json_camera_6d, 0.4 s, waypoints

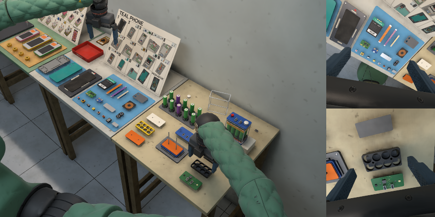R 151 204 1237, 0 70 71, 74 48 -47, 100. L -262 -309 1416, 0 71 71, 93 26 -26, 110. Camera 1882, 0 -70 -71
{"right": {"position": [0.151, 0.204, 1.237], "rotation": [0.672, -0.526, 0.521, 0.740, 0.478, -0.473], "gripper": 0.100}, "left": {"position": [-0.262, -0.309, 1.416], "rotation": [0.368, -0.658, 0.656, 0.930, 0.262, -0.258], "gripper": 0.110}}

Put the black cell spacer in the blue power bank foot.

{"right": {"position": [0.153, 0.230, 1.261], "rotation": [0.673, -0.527, 0.519, 0.740, 0.475, -0.477], "gripper": 0.100}, "left": {"position": [-0.261, -0.309, 1.416], "rotation": [0.369, -0.659, 0.656, 0.929, 0.262, -0.259], "gripper": 0.110}}
